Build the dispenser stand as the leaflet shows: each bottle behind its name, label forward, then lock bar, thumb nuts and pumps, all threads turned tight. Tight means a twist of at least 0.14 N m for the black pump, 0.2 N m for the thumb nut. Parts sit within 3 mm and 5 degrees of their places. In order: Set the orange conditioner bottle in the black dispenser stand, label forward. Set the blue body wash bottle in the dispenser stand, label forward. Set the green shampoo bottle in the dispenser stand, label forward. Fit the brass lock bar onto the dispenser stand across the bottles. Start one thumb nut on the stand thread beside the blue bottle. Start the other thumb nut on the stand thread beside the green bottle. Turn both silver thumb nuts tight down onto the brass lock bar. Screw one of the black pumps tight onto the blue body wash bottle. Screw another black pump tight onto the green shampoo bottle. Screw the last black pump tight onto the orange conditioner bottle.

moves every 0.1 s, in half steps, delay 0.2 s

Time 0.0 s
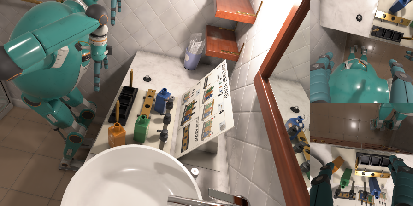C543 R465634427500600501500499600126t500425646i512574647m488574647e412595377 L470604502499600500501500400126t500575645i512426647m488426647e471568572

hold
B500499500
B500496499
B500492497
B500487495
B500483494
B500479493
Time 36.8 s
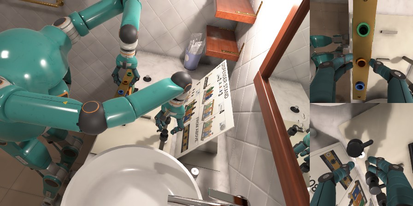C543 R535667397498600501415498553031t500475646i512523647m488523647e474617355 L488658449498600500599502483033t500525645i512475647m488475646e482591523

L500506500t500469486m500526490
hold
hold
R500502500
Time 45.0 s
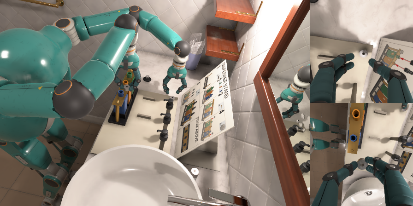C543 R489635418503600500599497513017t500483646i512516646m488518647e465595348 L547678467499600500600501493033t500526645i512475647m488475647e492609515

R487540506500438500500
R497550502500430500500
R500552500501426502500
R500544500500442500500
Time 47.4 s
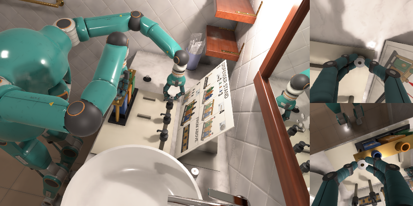C543 R483651421501600503545497589017t500483646i512516646m488518647e470608347 L548689467500600500600500494014t500515644i512484646m488482647e493614516

L497474499500490500500
L493448500500478500500
L476432504500460500500
L458426509499442503500
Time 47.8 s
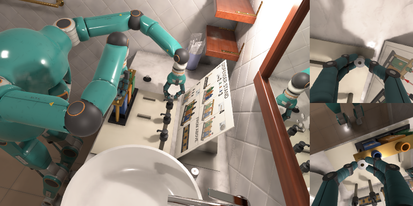C543 R483651421501600503545497589017t500483646i512516646m488518647e470608347 L547685467500600500600500500014t500515644i512484646m488482647e492613516

L434430513499430503500
L419438516500426500500e455448555
L407446520500424500500
L401454519499424503500
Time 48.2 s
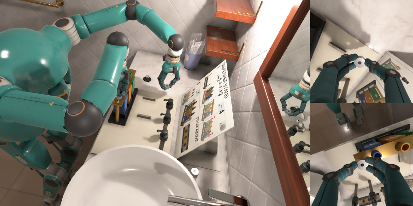C543 R483651421501600503545497589017t500483646i512516646m488518647e470608347 L536670470500600500590500543014t500515644i512484646m488482647e488604523

L401460519499424503500
L401460519499424503500
L403460520499424503500
L407462520498428501500
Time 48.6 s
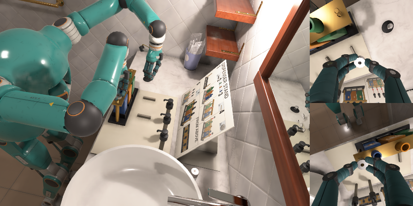C543 R483651421501600503545497589017t500483646i512516646m488518647e470609347 L515659474501600500553500585014t500515644i512484646m488482647e477595535

L419470516498438501500e453484534
L437480511499450503500
L463498506499468503500
L485510503499480503500
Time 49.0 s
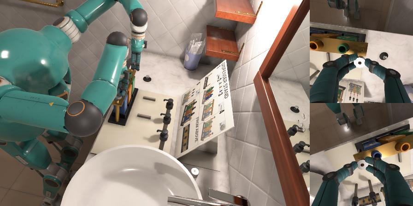C543 R482651421501600503545497589017t500483646i512516646m488518647e470609347 L496652478501600500506500600014t500515644i512484646m488482647e465592545

L496510501
hold
L500500500500500500500
hold
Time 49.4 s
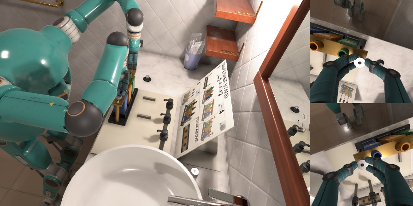C543 R483651421501600503545497589017t500483646i512516646m488518647e470609347 L493653478500600500493500600014t500515644i512484646m488482647e463592547

hold
R499502498 L499504503498500497500
R497502495499500498500 L498506504495500493500
R495502493 L498508504
R497504495 L499510503
R499506496 L500512500
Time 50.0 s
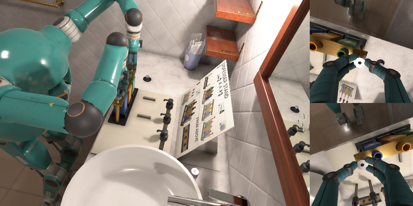C543 R482651420502600502545497589017t500483646i512516646m488518647e470609347 L493654479502600498492502600014t500515644i512484646m488482647e462593549

R501508497 L500510500t500473485i500523490m500529486
R500508500 L500506500
R500510500
R500510500
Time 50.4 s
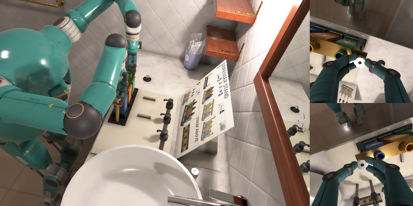C543 R482652420502600502545497589017t500483646i512516646m488518647e469609346 L493656479503600498493503600014t500515644i512484646m488483647e462593549

R500508500
R500504500
hold
hold
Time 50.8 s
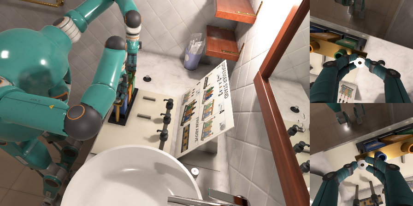C543 R482654420502600502545497589017t500483646i512516646m488518647e470610345 L493656479503600498492503600014t500515644i512484646m488483646e462593549

R498502501500548500500 L503502501499546498500t500476488i500519492m500524489
R498502501499594498500 L504502499500590500500t500480491i500516494m500521491
R498500501499610498500e496476505 L504502499500608500500t500482492i500515495m500520492
R499500503500612500500 L504502499502610499500t500483493i500513495m500518492
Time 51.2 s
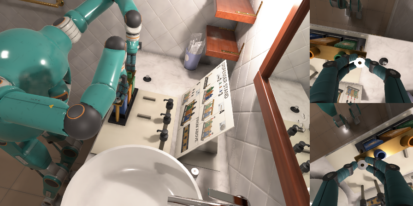C543 R482655420503600502565497576016t500483646i512516646m488518647e469610346 L493656479503600496515503599014t500515644i512484646m488483646e461594550

R499502503500612500500e495474503 L505502497502610499500t500484494i500512496m500517493
R499500503500612500500 L505502497502610499500t500485494m500516493e508500494
R499500503500612500500 L502502496500610500500t500486495i500511496m500516494
R499500503502612499500 L504504495500610500500t500487495m500515494
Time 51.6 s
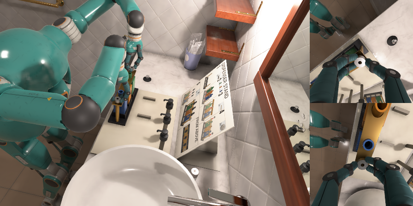C543 R482655420503600498600497503016t500484645i512516646m488518647e469605347 L493656479499600496582503557015t500516645i512484646m488483646e463595549

R501500502502610499500 L502504496500608500500i500510497
R501500502500612500500e495476506 L501502494501608497500t500488496m500514495e510500490
R501500502500612500500 L501502494501608497500
R501500502500610500500 L498502494500610500500i500509497
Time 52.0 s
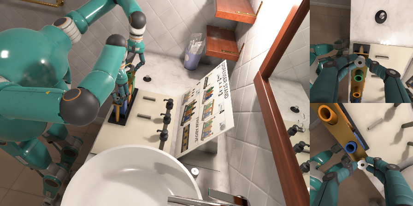C543 R482655421501600497569497428016t500484645i512517646m488518647e468600348 L494656478496600498598504478016t500516645i512484646m488482646e465596548

R501500502501610502500e492476503 L498504494500608500500t500489496e510502493
R501500502500612500500 L497504495502608499500m500513495
R500500500500612500500 L497504495501610497500t500490496i500509497
R500500500502612499500 L495504496500610500500i500508497m500513495
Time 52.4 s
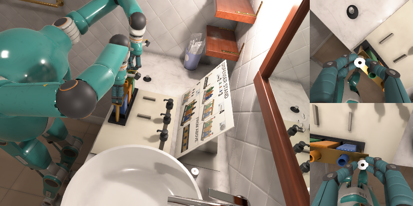C543 R482655421498600497492497400016t500484645i512517646m488518647e466595350 L493656478496600501551503414016t500516645i512483646m488482647e467596546

R500500500502612499500e486474497 L496504498500610500500m500513495e503502498
R499500498500612500500 L494504499500610500500i500509497m500514495
R499500498500612500500 L494502499500610500500
R500500500500610500500e485472503 L496504501502608499500t500489496i500510497m500515494
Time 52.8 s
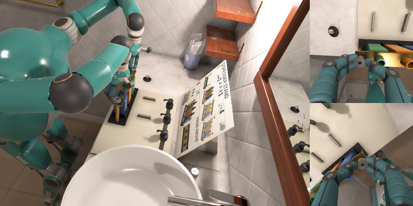C543 R483655420497600499420497440016t500484645i512517646m488517646e464590349 L493656477498600504472503404016t500515645i512483646m488481647e469597545

R499500498500610500500 L496504501502608499500e495500506
R497500499502612499500 L497502502500610500500
R497500499502612499500 L497502502500610500500i500510497
R497500499501612502500 L498504504500610500500
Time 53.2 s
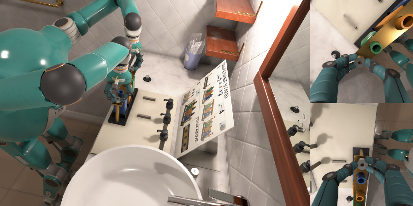C543 R483655420498600501402497519016t500483646i512516646m488517646e461584349 L492656478502600504411503455016t500516645i512483646m488482646e468598546

R497500499501610502500e479464512 L498504504500608500500
R497500499500604500500t500507497i500496499m500494498 L499504503502602499500t500491497i500507498m500511496
R498500501500570500500t500502500i500498500m500498500 L499504503502568499500t500497499i500502499m500504499
R498500501500526500500t500499500i500501500m500501500 L500502500500526500500t500501500i500499500m500499500
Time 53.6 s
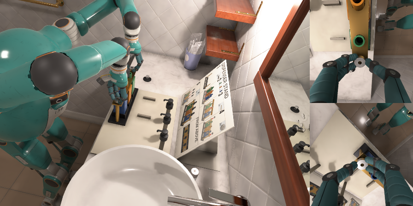C543 R483655419499600503448497585016t500483646i512516646m488517646e457578350 L492656478504600502406503534016t500516645i512483646m488482646e467600548

R498496504494474499500t500498500i500503500m500502500 L503496498498478504500t500502500i500498500m500498500e499492498
R499492506492434498500t500497500i500504500m500504500 L506490498496438508500t500503500i500497500m500497500
R499494506497408499500t500497500i500504500m500504500 L505490497497410507500t500503500i500496500m500497500
R501498502500392500500t500499499i500502500m500502500 L502496499498394504500i500498500m500499500
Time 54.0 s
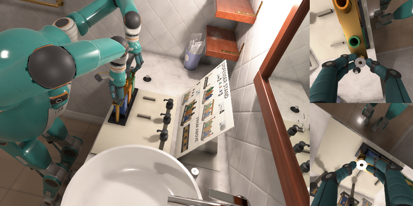C543 R482654420500600501452500588022t500479646i512518646m488519647e455575352 L492656478502600501408502540021t500519646i512482646m488480647e466600549

R502500499500386500500m500501500 L502498499498388501500t500500499e496492501
R500500500500386500500t500500499 L500500500500388500500
R500500500500384500500i500501500 L500500500500388500500
R500500500500384500500e513528491 L500500500500388500500t500501500
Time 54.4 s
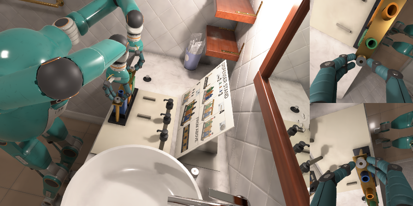C543 R482654420500600500404500527026t500478646i512520646m488521647e459581350 L493655478500600500407500463025t500521645i512479646m488478647e467599548

R502502499500386500500 L501500502498388501500e494490499
R500500500500386500500i500501500 L500500500498388501500
R500500500500386500500m500501500 L500500500498386501500t500501500i500499500
R500502500500386500500e509522496 L500502500500388500500
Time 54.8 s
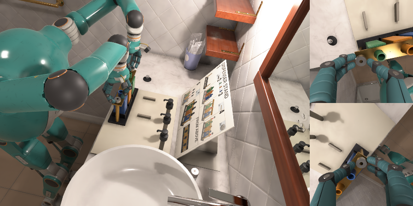C543 R482654420500600500417500444027t500477645i512521646m488521647e462588348 L493655478500600500466500406025t500521645i512479646m488478647e466597548

R500502500500386500500 L500500500500388500500
R500500500500384500500 L498500501498388501500t500501500e494490499
R500500500500384500500 L498500501498388501500
R500500500500386500500 L500500500498388501500
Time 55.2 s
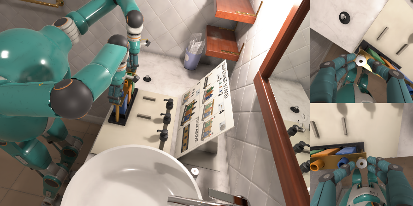C543 R482654420500600500489500401028t500477645i512522646m488522647e464593347 L493655478500600500548500412027t500522645i512478646m488478647e466597548

R500502500500386500500 L502500499498388501500
R500500500500384500500 L500500500498388501500
R500500500500386500500e507518500 L500500500501388502500e498490497
R500500500500384500500 L500500500501386502500
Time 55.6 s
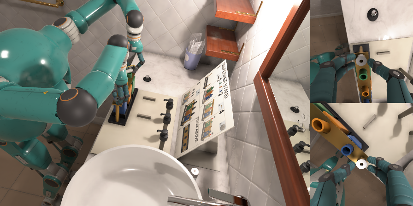C543 R482654420500600500568500427028t500477645i512522646m488522647e467600347 L493655478500600499597500477027t500523645i512478646m488478647e465596548

R500500500500384500500 L500500500498388501500
R500500500500386500500 L500500500498388501500
R500504500500386500500e507520503 L500504500498386501500e496490498
R500506500500386500500t500504500i500496500m500495500 L500506500500388500500t500497500i500503500m500504500
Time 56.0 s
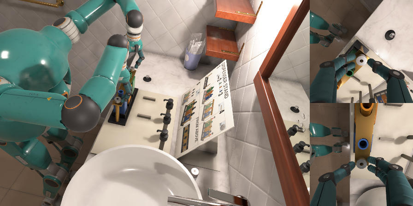C543 R482654420500600500600500505028t500477645i512522646m488522647e469604347 L493655478500600500582500558027t500523645i512478646m488478647e464594547

R499506498498386501500 L500506500500390500500t500496500i500504500m500505500
R500506500498392501500t500504500i500496500m500495500 L500506500498396501500m500505500
R501504502500432500500t500499500i500496500m500496500 L500504500498434501500t500501500i500504500m500504500
Rt500503499i500499500m500498499 Lt500497499i500501500m500502499
